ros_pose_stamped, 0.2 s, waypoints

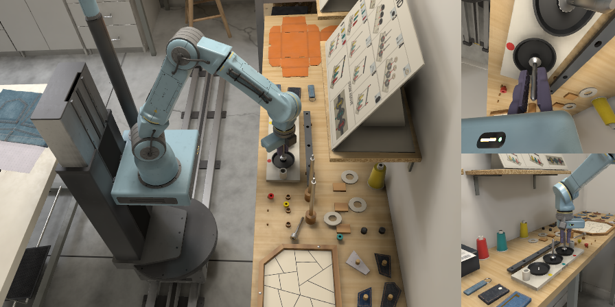R 530 -45 74, 0 1 -100, 79 61 0, 14. Base. Camera 535 -960 1169, -13 63 -77, 99 8 -10
pose: {position: {x: 0.5296, y: -0.0448, z: 0.0738}, orientation: {x: -0.439, y: -0.898, z: -0.003, w: 0.000}}
gripper: {position: 0.0138}
base: {forward: 0.0000, left: 0.0000, turn_left: 0.000}

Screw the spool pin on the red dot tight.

pose: {position: {x: 0.5270, y: -0.0431, z: 0.0738}, orientation: {x: -0.209, y: -0.978, z: -0.003, w: 0.001}}
base: {forward: 0.0000, left: -0.0001, turn_left: 0.000}
